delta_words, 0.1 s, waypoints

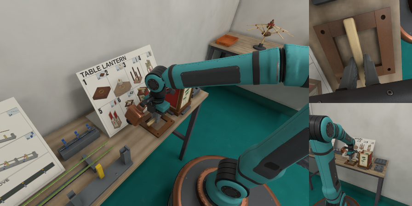R 35 558 521, 1 100 -1, 77 -1 -64, 14. Base. Camera 1372, 4 66 75, 100 -6 0

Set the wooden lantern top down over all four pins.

R left 1 up 36 tipleft 1 close 13 B500500500
